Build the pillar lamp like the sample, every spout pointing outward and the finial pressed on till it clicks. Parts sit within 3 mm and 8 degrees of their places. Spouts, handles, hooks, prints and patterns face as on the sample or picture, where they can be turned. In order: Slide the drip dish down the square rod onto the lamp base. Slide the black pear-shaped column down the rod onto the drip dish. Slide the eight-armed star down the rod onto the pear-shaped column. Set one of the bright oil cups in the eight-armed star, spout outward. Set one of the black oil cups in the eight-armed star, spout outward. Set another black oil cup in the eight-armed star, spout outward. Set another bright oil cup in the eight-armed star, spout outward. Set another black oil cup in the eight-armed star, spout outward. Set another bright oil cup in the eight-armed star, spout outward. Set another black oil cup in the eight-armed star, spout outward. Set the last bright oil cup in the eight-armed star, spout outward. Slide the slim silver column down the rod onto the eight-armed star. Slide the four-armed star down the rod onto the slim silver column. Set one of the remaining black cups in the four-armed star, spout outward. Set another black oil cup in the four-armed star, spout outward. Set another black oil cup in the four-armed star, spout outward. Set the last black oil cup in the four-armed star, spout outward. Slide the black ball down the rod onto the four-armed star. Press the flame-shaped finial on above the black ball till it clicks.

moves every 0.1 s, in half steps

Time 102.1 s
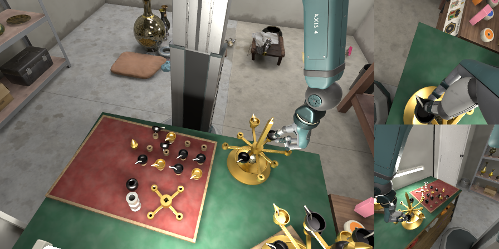C550 R581642355453580538562560450000t515534625i516552626m507543570e555510387

Rt500493499i498516501m500500502
Ri499511500m500500503
Ri500506499m500500504
Rt500503501i500500499
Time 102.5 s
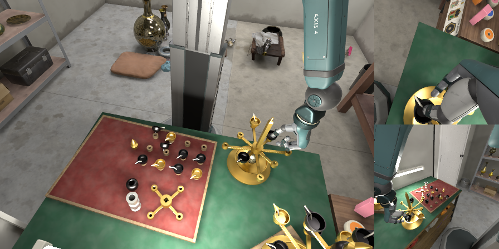C550 R581642355453580538562560450010t515528624i516562626m507543573e555510387

hold
R500496500t500504500
R500484500
R500468500
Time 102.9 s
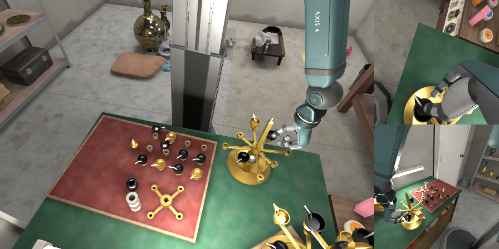C550 R581640354453580538562560450005t515532624i515562626m507543574e556509387

R496446499
R490426497500498500500
R480402491500496500500
R471384486500494500500
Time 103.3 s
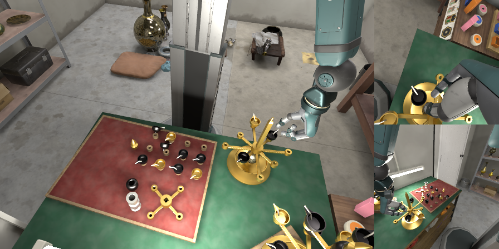C550 R579623353453580536563560451005t515532624i515562626m507543574e555494386

R464374482502494501500
R460374481502494501500
R445382474502492501500
R428400469502488501500
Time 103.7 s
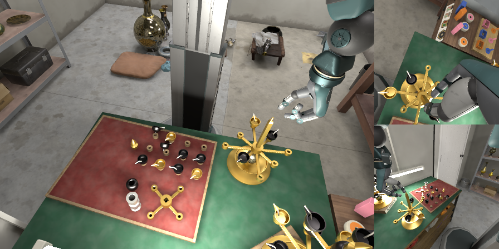C550 R569599349451580534566560454005t515532624i515562626m507543574e547472387

R407448462502486501500
R396502458502484501500
R400554460502484501500
R410586465500486500500
